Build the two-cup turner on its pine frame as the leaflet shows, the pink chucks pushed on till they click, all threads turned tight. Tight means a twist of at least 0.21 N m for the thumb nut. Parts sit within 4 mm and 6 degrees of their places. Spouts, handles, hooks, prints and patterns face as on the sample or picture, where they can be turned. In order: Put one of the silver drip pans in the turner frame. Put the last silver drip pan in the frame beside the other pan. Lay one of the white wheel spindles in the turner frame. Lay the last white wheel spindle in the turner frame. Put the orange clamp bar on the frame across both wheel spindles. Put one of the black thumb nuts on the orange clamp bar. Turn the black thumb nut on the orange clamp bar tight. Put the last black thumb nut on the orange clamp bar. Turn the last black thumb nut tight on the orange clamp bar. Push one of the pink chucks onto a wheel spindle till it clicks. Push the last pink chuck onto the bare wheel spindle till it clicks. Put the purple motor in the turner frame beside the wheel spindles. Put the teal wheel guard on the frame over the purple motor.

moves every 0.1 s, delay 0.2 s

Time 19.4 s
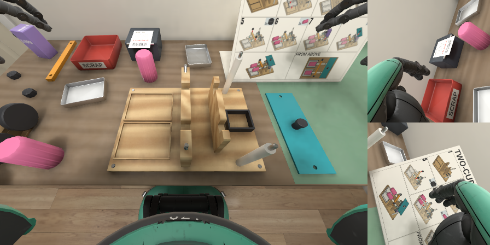C562 R587538318507591541431474568096t515488623i521606624m504606625r487607622l472604602e620562232 L413536318493592540431525432096t515511623i524398625m506395625r490460566l479461560e384567240 E500546

L526463499496506500500t500488500i500511500m500512500
L526466500496506500500t500488500i500511500m500512500e488451511
L526470502495506500500t500489500i500511500m500512500e492454512
L527472504495506499500t500488500i500512500m500512500e502465524
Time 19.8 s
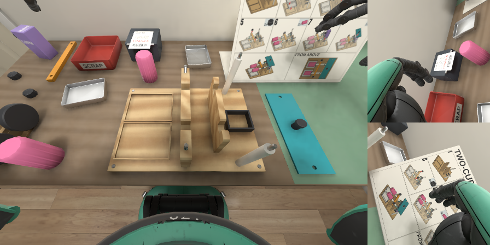C562 R587538319507591541431474568096t515488623i521606624m504606625r487607622l472604602e620562232 L423524318495594535426520436069t515496625i524414626m506410625r490460566l479461560e379551245 E500546

L530473506495506499500t500489500i500512500m500512500
L535474508495508499500t500490500i500513500m500512500
L542475512494509499500t500491500i500508500m500512500
L548480515493510499500t500490500i500506500m500507500e533479545
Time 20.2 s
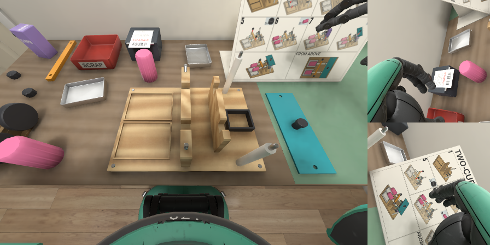C562 R587538318507591541431475568096t515488623i521606624m504606625r487607622l472604602e620561232 L434512319497596528421515441040t515482625i524428626m506425625r490460566l479461560e379536255 E500546

L551488520492510499500t500491500i500504500m500505500e531478536
L550498523493510498500t500495500m500504500
L548509526494510497500t500497499i500503499m500502499
L545516528494509497500t501488497i499506498m500507498r500500498l500500498
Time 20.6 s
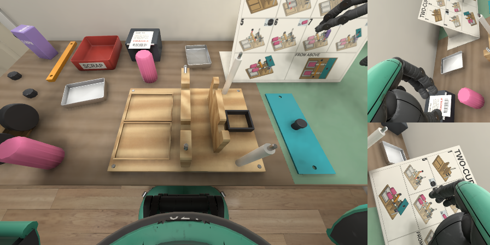C562 R587538318507591541431474568096t515488623i521606624m504606625r487607622l472604602e619562232 L454505326502599517413510451021t515472625i524437626m506435625r490460566l479461560e392528274 E500546

L542523529495508497500t500499500i500499500m501501500r500500499l500501500
L539528529496508496500l500500501
L535533529497507496500r500500501l500500501
L532535529497507496500i500499500
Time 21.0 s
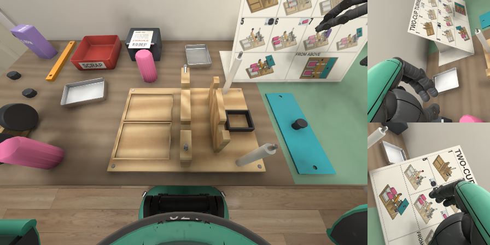C562 R587538318507591541431475568096t515488623i521606624m504606625r487607622l472604602e620562232 L472513337507599508408510462011t516465624i523440625m506439625r490460565l479461559e405527285 E500546

L530538528497506496500
L528540528498506495500
L526542527499506495500
L524543527499505495500
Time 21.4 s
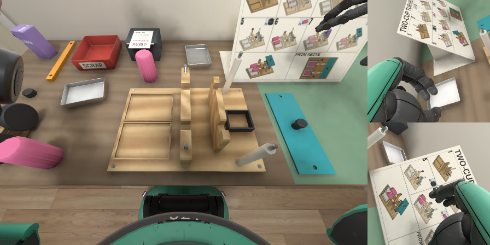C562 R587538318507591541431475568096t515488623i521606624m504606625r487607622l472604602e620562232 L486528348513599502405513470017t515469625i524437625m507438625r490460566l479461560e416533290 E500546

L523544527500505495500
L521545526501505494500
L519546525501506493500e521511503
L515545524502506492500
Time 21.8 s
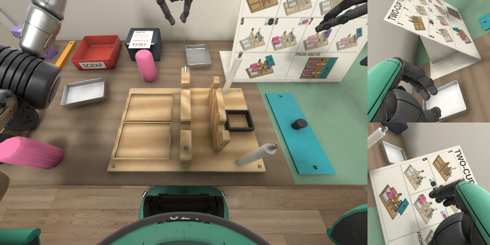C562 R587538318507591541431474568096t515488623i521606624m504606625r487607622l472604602e620562232 L496545359520598499404519478017t515469625i524437625m507438625r490460566l479461560e426539293 E500546

L511544523504506491500
L507538518505506491500
L502526511505505492500
L499513505504503494500
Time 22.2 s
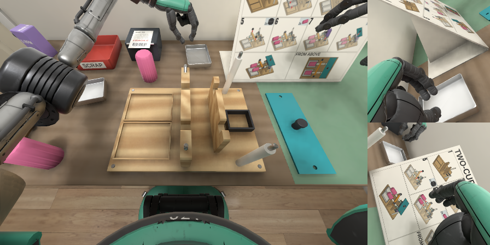C562 R587538318507591541431474568096t515488623i521606624m504606625r487607622l472604602e620562232 L503564369531595500406531487017t515469625i524437625m507438625r490460566l479461560e435544294 E500546

hold
hold
hold
hold
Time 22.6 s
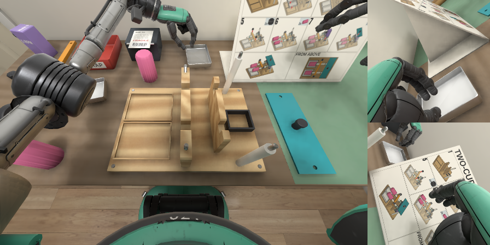C562 R587538318507591541431474568096t515488623i521606624m504606625r487607622l472604602e620562232 L503569371537593502408537492017t515469625i524437625m507438625r490460566l479461560e438546293 E500546

L499504500
L499508500t500498500i500502500m500501500
L499513500501500500500t500495499i500501500m499502500
L499515500t500498500i500501500m500501500
L498516500i500501500
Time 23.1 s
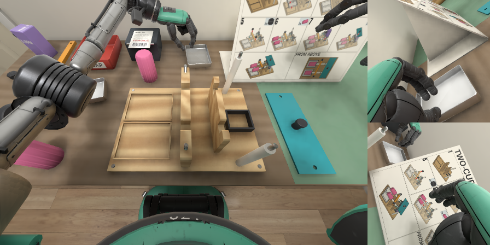C562 R587538318506591541431474568096t515488623i521606624m504606625r487607622l472604602e620562232 L503571371537593502408537492016t515469625i524438625m507438625r490460566l479461560e438547293 E500546

L499515500
L500512500
L500509500
L500505500
